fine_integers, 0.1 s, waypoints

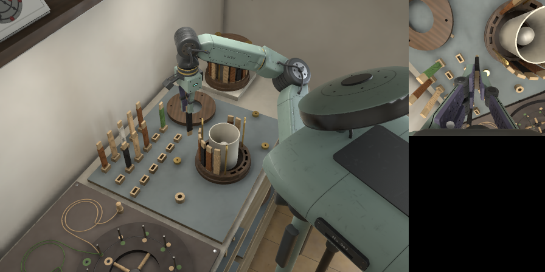R 645 78 1081, 1 1 -100, -100 7 0, 7. Base. Camera -141 603 1916, 56 -42 -72, -60 -80 0
64493,7784,108125,-21385,22900,21,685,0,0,0

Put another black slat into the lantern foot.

62780,-558,108010,-16747,26607,-42,7,13,9,0
